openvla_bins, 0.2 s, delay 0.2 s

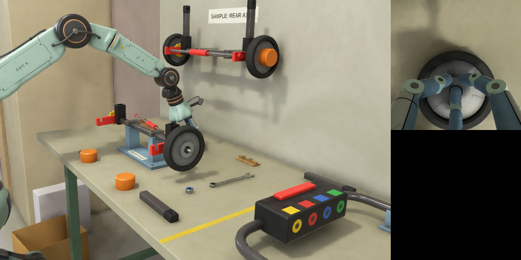R -19 30 1379, 33 87 37, -12 43 -90, 13, tips 0 -15 147, 13 7 147, -11 6 146. Base. Camera 422, 2 -97 -25

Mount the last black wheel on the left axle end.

122 121 125 128 128 128 37 128 128 128 128 128 128 126 128 129 128 128 128
